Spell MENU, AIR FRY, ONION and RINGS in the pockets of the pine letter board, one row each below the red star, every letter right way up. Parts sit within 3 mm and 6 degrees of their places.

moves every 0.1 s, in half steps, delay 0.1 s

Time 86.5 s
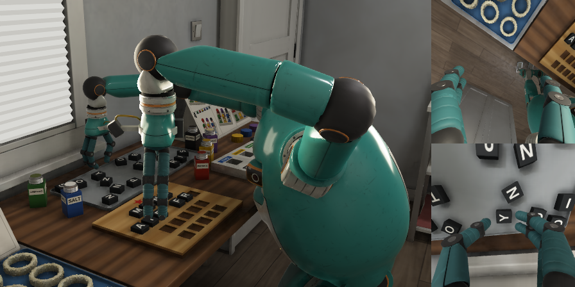C519 R411636595501600499447500415041t500470645i512529646m488529647e475581633 L478587436500600500499500600126t500575645i512426647m488426647e547543414

R494520500
R501512498
hold
R500502500
hold
hold
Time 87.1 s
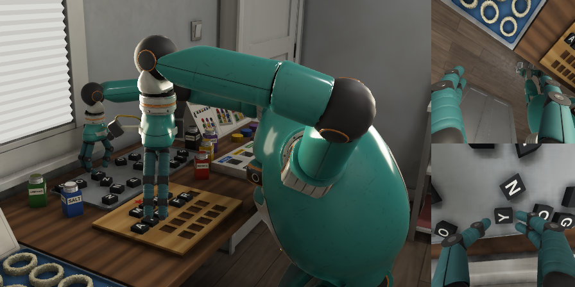C519 R409639596500600500445500416041t500470645i512529646m488529647e474583632 L478587437500600500499500600126t500575645i512426647m488426647e547543414

hold
R501512498500498500500
R501524496
R501528498t500504499i500497499m500497499
R499524497t500503500i500497500m500497500
R500514500t500505500i500496500m500495500
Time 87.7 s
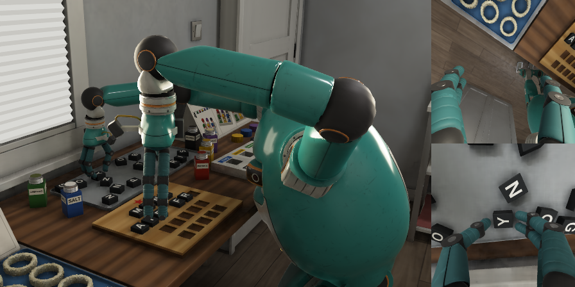C519 R409643595500600500446500416041t500471645i512528646m488528646e474585632 L478587437500600500499500600126t500575645i512426647m488426647e547543414

Ri500496501
Rt500504500i500496500m500496500
Rt500501500i500500501m500499500
Rt500504499i500498499m500497499
Rt500508497i500494498m500494498
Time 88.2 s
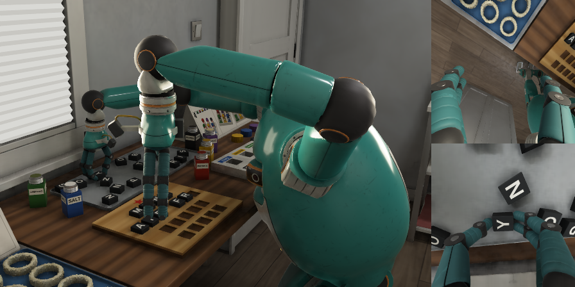C519 R409645595500600500446500416034t500474646i512525647m488525647e474586632 L478587437500600500499500600126t500575645i512426647m488426647e547543414

Rt500511496i500491497m500492497
R500498500i500492498m500492498
R500484500m500492498
R501470498i500492498
R508458497499498502500
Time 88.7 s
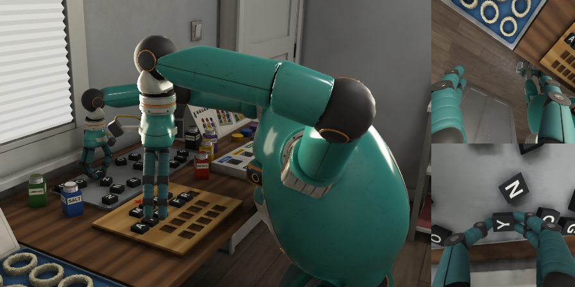C519 R409643595500600500446500416031t500476645i512524646m488524646e474586632 L478587437500600500499500600126t500575645i512426647m488426647e547543414

R520456493500492500500
R548464483500478500500
R579476469500462500500e526480543
R604482460500444500500e531478547
R617482454501428498500
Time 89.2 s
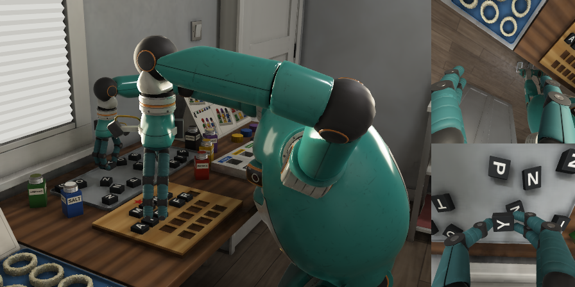C519 R423634590499600500465500406031t500476645i512524646m488524646e478580638 L478587437500600500499500600126t500575645i512426647m488426647e547543414

R621484451499420497500
R617490454499420497500
R617494454501418498500
R617498454501418498500e505490504
R618500453499420497500
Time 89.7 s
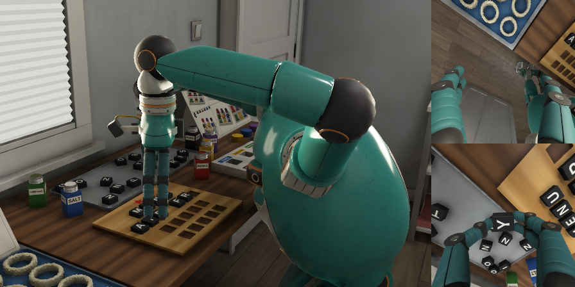C519 R452631579499600500531501405031t500476645i512524646m488524646e483578646 L478587437500600500499500600126t500575645i512426647m488426647e547543414

R621504451499422497500
R615508456499432497500
R603510459499446497500
R572520471499466497500
R541528484501482498500
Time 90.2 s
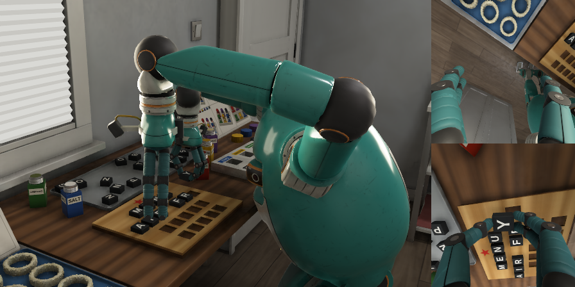C519 R484633566499600500584501446031t500476645i512524646m488524646e480578641 L478587437500600500499500600126t500575645i512426647m488426647e547543414

R517528494500492500500
R505522498498498499500
R501514498
hold
hold
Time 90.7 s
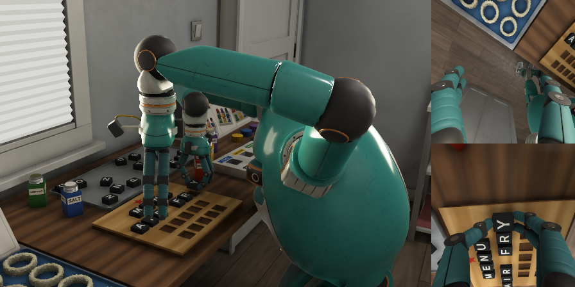C519 R488639565500600500587500450031t500476645i512524646m488524646e478582639 L478587437500600500499500600126t500575645i512426647m488426647e547543414

hold
hold
R495510496
R493518491500498500500
R495520491
R496516494
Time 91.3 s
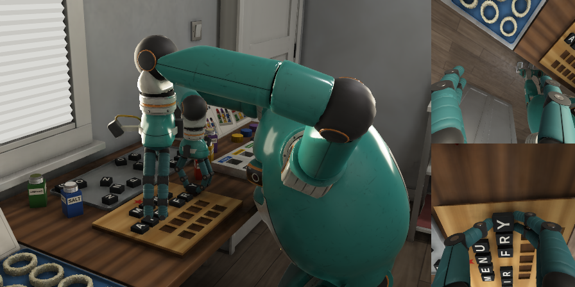C519 R487641564500600500587500451031t500476645i512524646m488524646e477583638 L478587437500600500499500600126t500575645i512426647m488426647e547543414

R499510497
R500506500t500507498i500493498m500494498
R500502500t500502500i500498500m500498500
Rt500499500i500501500m500501500
R500498500t500498500i500503500m500502500
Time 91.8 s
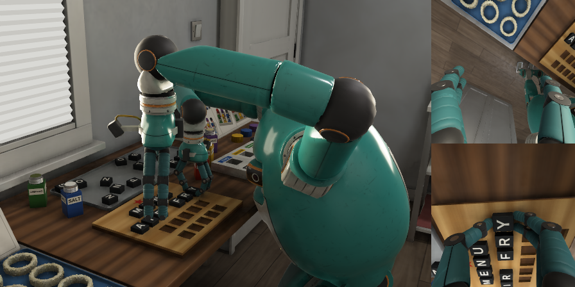C519 R486643563500600500587500451032t500475645i512524646m488524646e477585637 L478587437500600500499500600126t500575645i512426647m488426647e547543414

Rt500497500i500503500m500503500
hold
Rt500499500i500502500
Rt500499500m500501500
Rt500499500m500501500
R500496500m500501500
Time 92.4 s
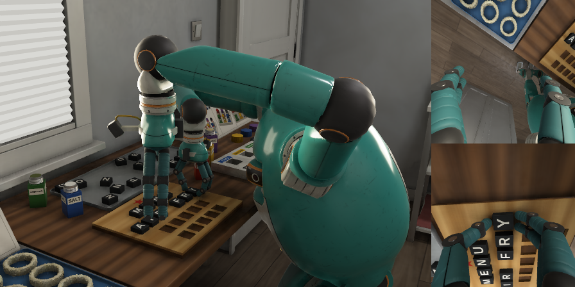C519 R486643563500600500587500451039t500472645i512528646m488527646e477585637 L478587437500600500499500600126t500575645i512426647m488426647e547543414

R500484500t500499500e501482498
R497470501
R490464509500502500500m500501500
R479464520500504500500t500502500i500498500m500498500
R456472545500510500500t500503500
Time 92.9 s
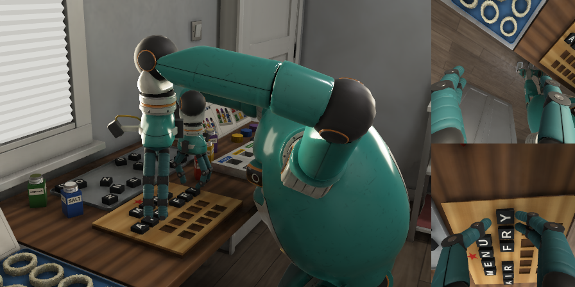C519 R485636565500600500587500450040t500471645i512528646m488528646e477580638 L478587436500600500499500600126t500575645i512426647m488426647e547543414

R432480568500516500500t500502500
R414486584502522501500t500503500i500497500m500498500
R404488593502526501500t500499500i500500501m500501500
R404492595500530500500t500500501i500499500m500500501
R401494596500532500500
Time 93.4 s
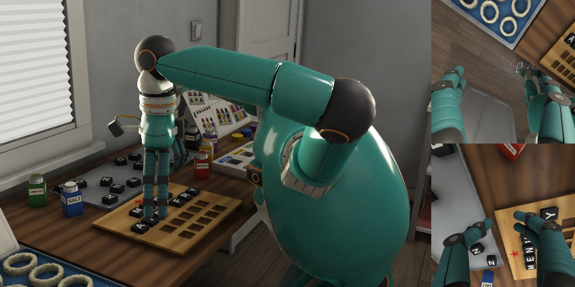C519 R464631585500600500576500435035t500473645i512526647m488526646e489578653 L478587437500600500499500600126t500575645i512426647m488426647e547543414

R400498598502534501500m500499500e524494520
R400502598502534501500e516494513
R401506596502532501500i500501500
R402508594501530503500
R411514587501524503500
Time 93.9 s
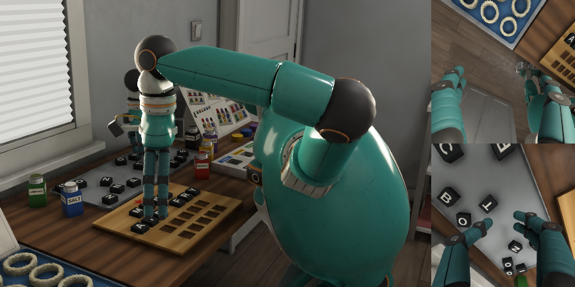C519 R440631609501600499555499416035t500473646i512525646m488526647e495577658 L478587437499600500499500600126t500575645i512426647m488426647e547543414

R419516579502520501500
R440522558502514501500
R463528533
R484528513503502503500
R495524502
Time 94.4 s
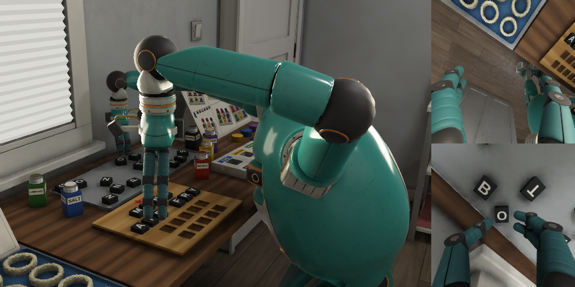C519 R422637627501600499541499409035t500473646i512526646m488525647e491581655 L478587437500600500499500600126t500575645i512426647m488426647e547543414

R499514497
R499504497500500500500
hold
R500500500
hold
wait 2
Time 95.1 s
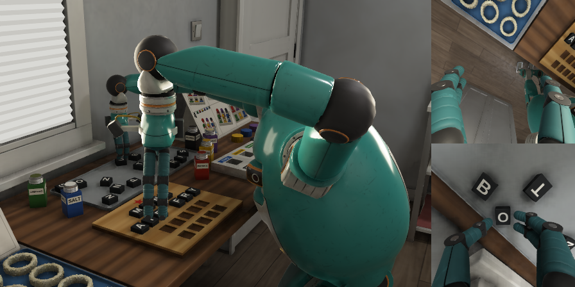C519 R421639627500600500540500409035t500473646i512526646m488525647e490583655 L478587437500600500499500600126t500575645i512426647m488426647e547543414

R502512501500502500500
R502524501500504500500t500502499i500497500m500498500
R502528501t500505499i500498500
R500524500i500497500m500497500
R500514500t500505500i500495500m500495500
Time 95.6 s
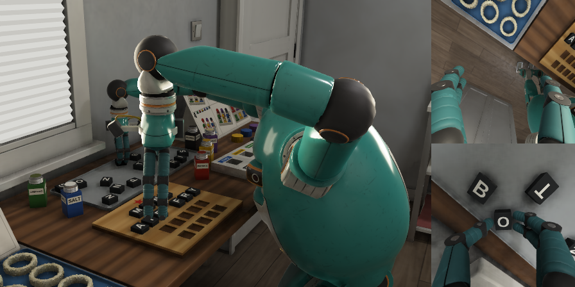C519 R422644628500600500539500408031t500476645i512524646m488524646e491584655 L478587437500600500499500600126t500575645i512426647m488426647e547543414

Rt500504500
Rt500499500i500499500m500501500
Rt500504499i500498499m500498499
Rt500508497i500495498m500495498
R500498500t500512496i500492497m500491497
R500486500m500492498
R501470498i500492498m500492498
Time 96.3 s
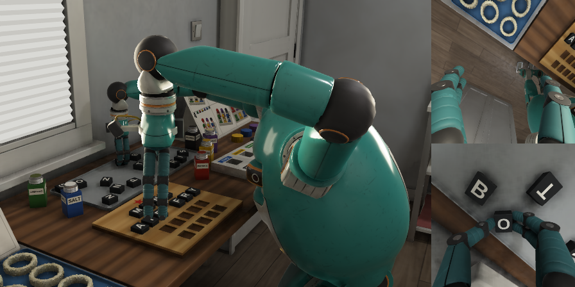C519 R422645628500600500539500408026t500479645i512522646m488522646e491585655 L478587437500600500499500600126t500575645i512426647m488426647e547543414

R503460493500502500500e499476497
R507456483
R520466456500506500500
R534480425500512500500
R545486399500518500500
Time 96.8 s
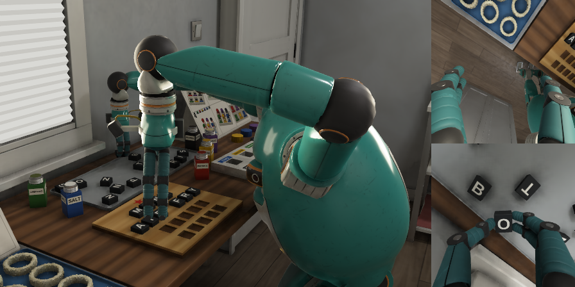C519 R424636623500600500536500407025t500479645i512522646m488522646e491581655 L478587437500600500499500600126t500575645i512426647m488426647e547543414

R551484383498524499500
R554486377498526499500e471494469
R555490378499528497500e466490461
R556492376499532497500
R557492374498534499500
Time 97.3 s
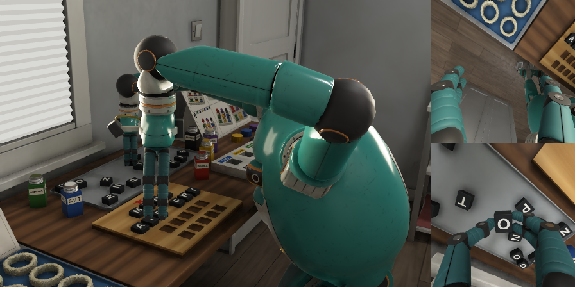C519 R437632592500600500516500401025t500479645i512522646m488522646e485579649 L478587437500600500499500600126t500575645i512426647m488426647e547543414

R556494376500532500500
R556494376498532499500e455494424
R556496376498534499500e457490414
R555500378498534499500
R558502377498532499500
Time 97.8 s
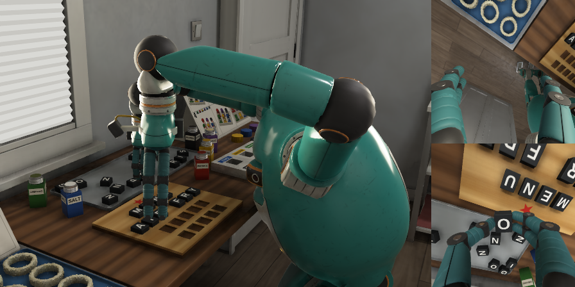C519 R453631559500600500485500401025t500479645i512522646m488522646e473578630 L478587437500600499499501600126t500575645i512426647m488426647e547543414

R555502378498530499500
R555502380500528500500
R555506380500526500500e489492383
R552508387498522499500e498492387
R545510404498518499500
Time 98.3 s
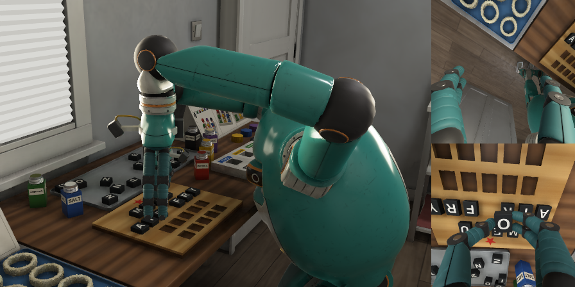C519 R468632525500600501459501409025t500479645i512522646m488522646e466577599 L478587437500600499499501600126t500575645i512426647m488426647e547543414

R531518435498512499500
R517526464
R506526485498502499500
R501522496
R500514500
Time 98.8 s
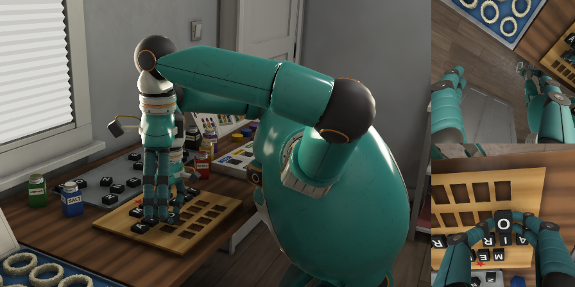C519 R475637509500600500450500413025t500479645i512522646m488522646e467579583 L478587437500600500499500600126t500575645i512426647m488426647e547543414

hold
hold
hold
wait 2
R495508502500498500500
R490514504500496500500
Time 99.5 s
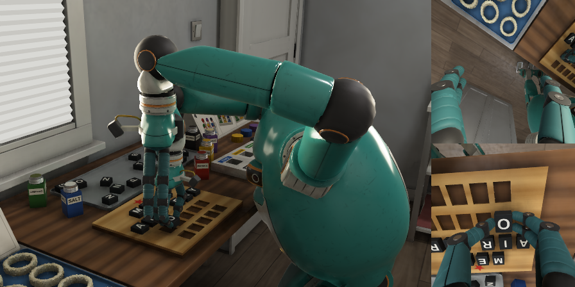C519 R475639509500600500450500413025t500479645i512522646m488522646e467580583 L478587437500600500499500600126t500575645i512426647m488426647e547543414

R488518504
R492516503
R497512501
R500508500t500508498i500494499m500494499
Rt500503500i500498500m500498500
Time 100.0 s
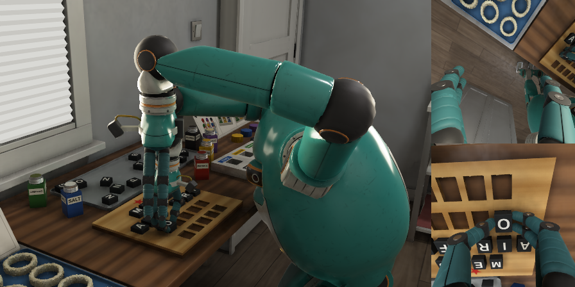C519 R473642510500600500452500412025t500479645i512522646m488522646e467583584 L478587437500600500499500600126t500575645i512426647m488426647e547543414

R502500501t500499500i500501500m500501500
R502498501t500498500i500502500m500502500
R500498500t500497500i500503500m500503500
hold
Rt500498500
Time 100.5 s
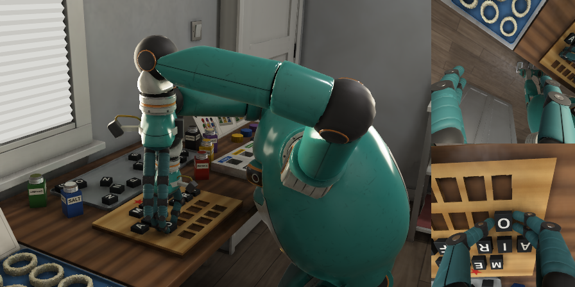C519 R473643510500600500452500412031t500476645i512524647m488524647e467583584 L478587437500600500499500600126t500575645i512426647m488426647e547543414

Rt500498500
Rt500498500
R500498500t500498500
R500486500
R499472502
R501464509
R500464522
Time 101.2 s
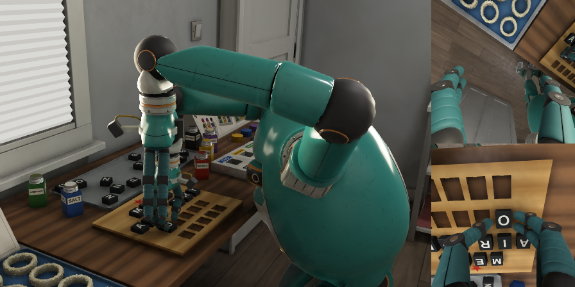C519 R473639510500600500452500412035t500473645i512525647m488525647e467581584 L478587437500600500499500600126t500575645i512426647m488426647e547543414

R499472551e497478551
R497482583
R499488610
R499490625
R497492630
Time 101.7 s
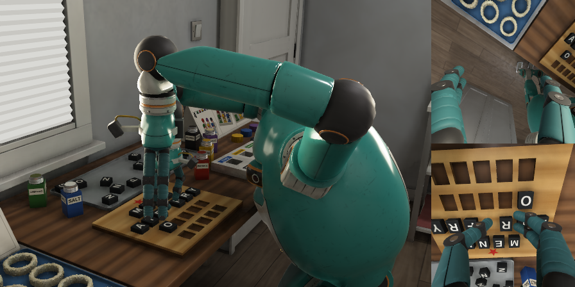C519 R473633527500600499452500412035t500473645i512525647m488525647e466577602 L478587436500600500499500600126t500575645i512426647m488426647e547544414

R497494630502500501500e536490631
R499494631
R499494631
R499494631
R498494633
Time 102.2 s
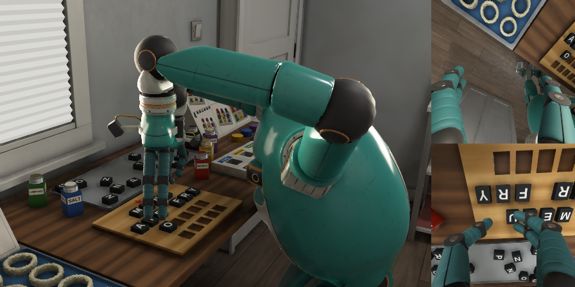C519 R473631563499600499452499412035t500473645i512525647m488525647e477576637 L478587437499600500499500600126t500575645i512426647m488426647e547543414

R497496630
R497498630e610482591
R499504631e619478580
R499508631502498501500e621474564
R497512630
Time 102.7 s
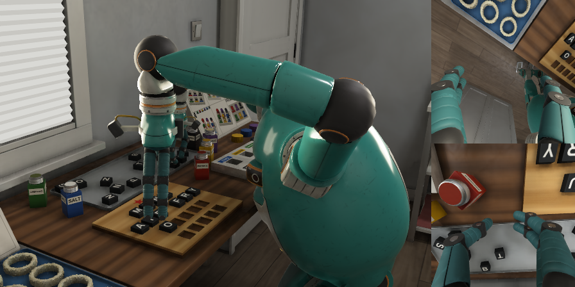C519 R473630595500600500452499412035t500473645i512525647m488525647e506572665 L478587437500600500499500600126t500575645i512426647m488426647e547543414

R498514628
R499514620
R500514603
R499520573
R499526540
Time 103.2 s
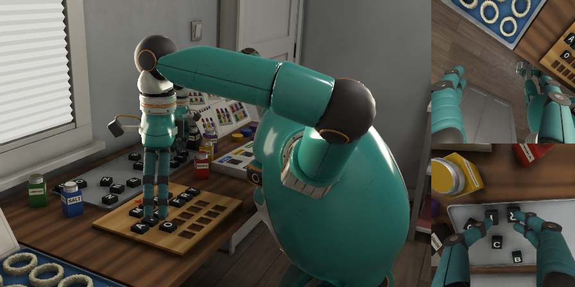C519 R472633629500600499452499412035t500473645i512525647m488525647e533566673 L478587437500600500499500600126t500575645i512426647m488426647e547543414

R500526517
R500520504
R500512500
hold
hold
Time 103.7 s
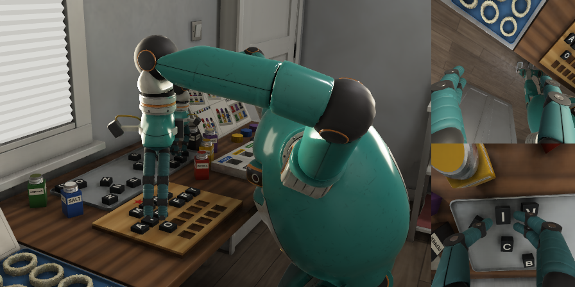C519 R472639637500600500453500412035t500473645i512525647m488525647e535566674 L478587437500600500499500600126t500575645i512426647m488426647e547543414

hold
hold
R502514501
R504526501i500499500
R504528501t500504499i500497499m500497499
R502522501t500503500i500496500m500497500
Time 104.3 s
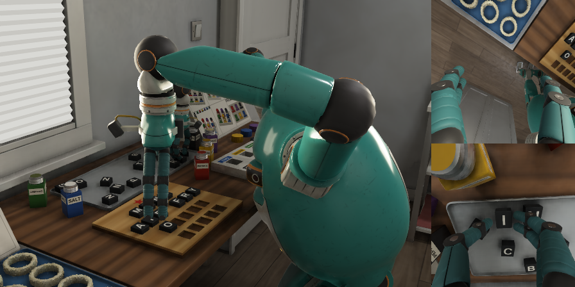C519 R473642637500600500453500412035t500473645i512525647m488525647e535566674 L478587437500600500499500600126t500575645i512426647m488426647e547543414

R500514500t500505500i500495500m500495500
Rt500504500i500496500
Rt500504500i500495500m500495500
Rt500502499i500498499m500499499
Rt500506498i500495498m500496498
R500500500t500510496i500493497m500493497
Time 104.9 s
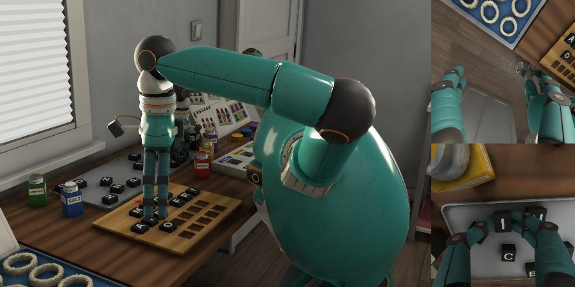C519 R473645637500600500453500412027t500477646i512521647m488522647e534567674 L478587437500600500499500600126t500575645i512426647m488426647e547543414

Rt500511497i500492498m500492498
R500498500
R500486500t500510497
R501470498
R501456492
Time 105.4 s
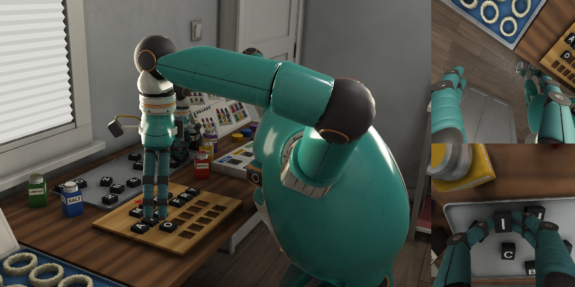C519 R473643637500600500453500412025t500478645i512521647m488521646e534566674 L478587437500600500499500600126t500575645i512426647m488426647e547543414

R502448479
R504446452
R508448421
R511446399501502498500
R513444387
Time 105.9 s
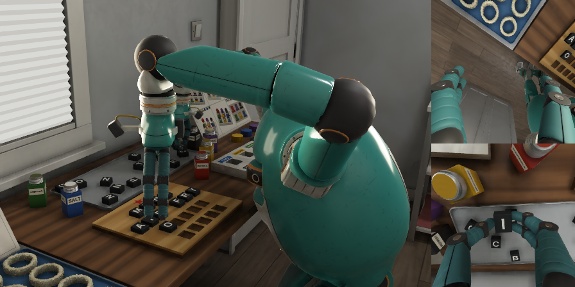C519 R474629624499600500452500412025t500478645i512521647m488521646e532566673 L478587437500600500499500600126t500575645i512426647m488426647e547543414

R514456379e401506469
R515472370498500499500e386506452
R514494370e380510439
R516510369498502499500
R515518370
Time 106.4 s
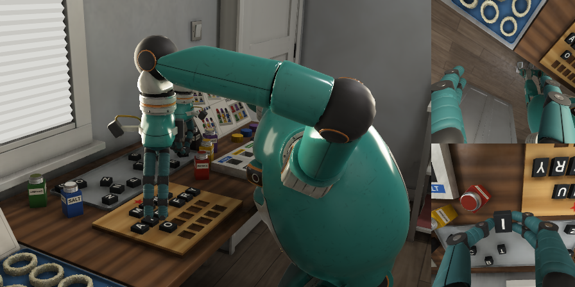C519 R478622590500600501452501412025t500478645i512521647m488521646e503569662 L478587437500600499499501600126t500575645i512426647m488426647e547543414

R515522370
R515524370
R516524369498502499500e419510375
R517524371e436506369
R517522371e450508366
